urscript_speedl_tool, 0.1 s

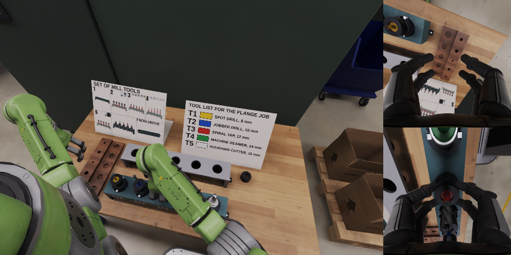R -111 729 260, 0 100 -1, -23 -1 -97, 30, tips 19 -24 145, 18 23 146, -18 22 145, -18 -23 146. L -460 628 355, 0 100 -1, -100 0 -8, 50, tips 18 33 147, 18 -33 146, -18 -33 147, -18 33 147. Base. Camera 883, 0 79 62, 100 0 0

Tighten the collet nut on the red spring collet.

speedl(in_tool([0.000, 0.000, 0.000, 0.00, 0.00, 2.06]), a=5) # right
rq_move(224) # right
set_thumb([0.000, 0.000, 0.000]) # right
set_index([0.000, 0.000, 0.000]) # right
set_middle([0.000, 0.000, 0.000]) # right
set_ring([0.000, 0.000, 0.000]) # right
speedl(in_tool([0.000, 0.000, 0.000, 0.00, 0.00, 0.00]), a=5) # left
rq_move(153) # left
set_thumb([0.000, 0.000, 0.000]) # left
set_index([0.000, 0.000, 0.000]) # left
set_middle([0.000, 0.000, 0.000]) # left
set_ring([0.000, 0.000, 0.000]) # left
set_base([0.000, 0.000, 0.00])
